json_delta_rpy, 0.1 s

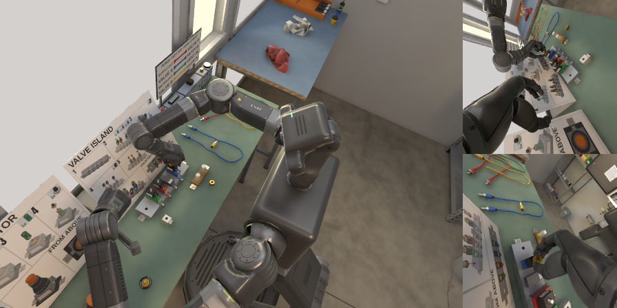R 441 -68 102, 0 1 -100, -73 -68 -1, 11, tips 15 34 124, 24 59 125, 6 61 125, -10 43 56, -22 42 51. L 448 239 218, 46 1 -89, -2 100 0, 50, tips 15 -15 124, 24 -79 126, 6 -79 125, -10 -40 66, -22 -39 59. Base. Camera 92 487 1065, 14 -59 -79, -89 -43 17

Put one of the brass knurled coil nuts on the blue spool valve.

{"right": {"position": {"x": -0.5, "y": -0.4, "z": -0.4}, "rotation": {"roll": 0.0, "pitch": 0.0, "yaw": -7.4}, "grip": 0.00}}
